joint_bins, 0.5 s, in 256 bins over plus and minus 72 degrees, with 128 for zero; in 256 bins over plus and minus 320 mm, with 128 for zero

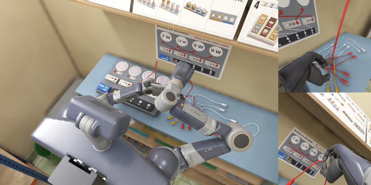R joints 40 103 -49 121 46 -99 66, 483 -124 434, 64 0 -77, 77 0 64, 0, tips 18 37 106, 21 50 107, 6 45 63, -10 43 56, -22 42 51. L joints 10 52 -58 91 46 -70 48, 488 -118 119, -21 -47 -86, -93 37 2, 24, tips 15 -27 124, 23 -66 125, 7 -67 125, -10 -40 66, -21 -39 60. Torso joints 525. Base. Camera -107 -304 1202, 44 33 -83, 48 -87 -9

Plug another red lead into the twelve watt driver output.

128 128 128 128 128 128 128 0 128 128 128 128 128 128 128 128 128 128 128 128 128 128 128 123 129 125 128 121 132 134 30 128 126 128 128 129 128 128 129 128 128 128 127 128 128 127 128 128 128 128
